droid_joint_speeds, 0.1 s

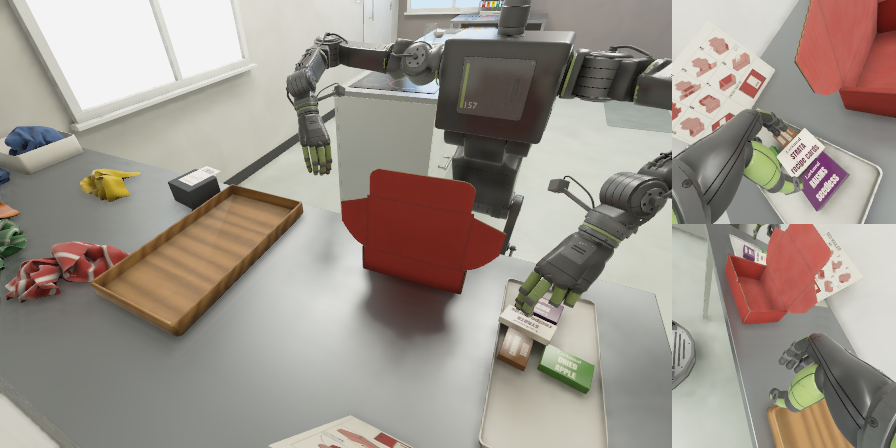R joints 32 95 -36 116 111 -53 -34, 377 -355 1023, -1 -1 -100, 65 76 -2, 40, tips 15 19 124, 21 74 126, 4 74 126, -13 74 122, -27 76 110. L joints 98 58 -116 105 71 -36 30, 516 229 949, 0 0 -100, -88 47 0, 77, tips 15 -1 124, 24 -92 125, 6 -93 125, -10 -40 66, -21 -39 59. Torso joints 468. Base. Camera 1053 153 1450, -65 -46 -60, -54 84 -6

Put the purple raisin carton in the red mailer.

[0.00, 0.00, 0.00, 0.00, 0.00, 0.00, 0.00, 0.59, 0.000, 0.000, 0.000, 0.000, 0.000, 0.000, 0.000, 0.000, 0.000, 0.000, 0.000, 0.000, 0.000, 0.000, 0.000, -0.03, 0.07, 0.02, -0.15, 1.00, 0.13, -1.53, 0.17, 0.000, 0.011, 0.000, 0.000, 0.000, 0.000, 0.000, -0.011, 0.000, 0.000, 0.000, 0.000, 0.000, 0.000, 0.000, 0.000, 0.000, 0.000, 0.00]
